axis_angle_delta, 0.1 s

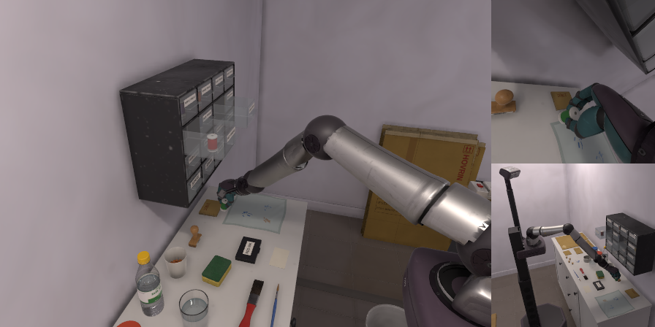R 661 -453 127, 17 -14 -97, 74 -63 22, 10, tips 15 35 123, 23 61 125, 6 60 125, -10 41 57, -22 41 51. Camera 361 431 818, 22 -85 -49, -97 -26 2

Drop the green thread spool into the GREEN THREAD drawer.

position: -0.9 0.0 1.3; rotation: 0.66 0.71 0.26 0.3; gripper: 0.0; thumb: 0.0 0.7 -0.2; index: -0.1 -0.3 -0.1; middle: 0.0 -0.3 -0.1; ring: 0.0 0.1 -0.1; little: 0.0 0.0 0.0
